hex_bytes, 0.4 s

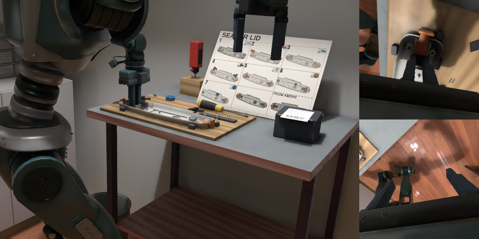R 167 96 828, 0 100 0, 51 0 -86, 110. L -143 352 1302, 0 100 0, 57 0 82, 15. Base. Camera 384, 1 30 95, 100 -4 0

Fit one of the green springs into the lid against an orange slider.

80080080080080080000080680077A7F880B819E47800800800
